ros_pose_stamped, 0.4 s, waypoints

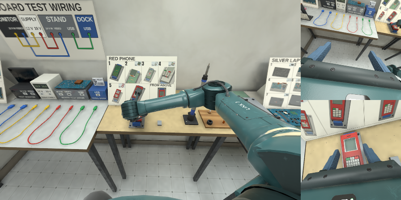R 565 -143 50, 66 -28 -69, -40 -92 0, 68. L 299 494 213, 79 -35 -50, -43 -90 -4, 110. Base. Head -22 38. Camera 109 -33 485, 73 -30 -61, -38 -93 0
right_pose: {position: {x: 0.5652, y: -0.1432, z: 0.0501}, orientation: {x: 0.902, y: -0.186, z: 0.383, w: 0.078}}
right_gripper: {position: 0.0677}
left_pose: {position: {x: 0.2987, y: 0.4942, z: 0.2128}, orientation: {x: 0.841, y: -0.202, z: 0.494, w: 0.093}}
left_gripper: {position: 0.1100}
base: {forward: 0.0000, left: 0.0000, turn_left: 0.000}
head: {pan: -0.388, tilt: 0.660}

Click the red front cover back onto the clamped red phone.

right_pose: {position: {x: 0.5611, y: -0.1415, z: 0.0782}, orientation: {x: 0.902, y: -0.188, z: 0.380, w: 0.078}}
right_gripper: {position: 0.0878}
left_pose: {position: {x: 0.2987, y: 0.4942, z: 0.2127}, orientation: {x: 0.841, y: -0.202, z: 0.494, w: 0.093}}
base: {forward: -0.0002, left: -0.0001, turn_left: 0.000}
head: {pan: -0.382, tilt: 0.660}
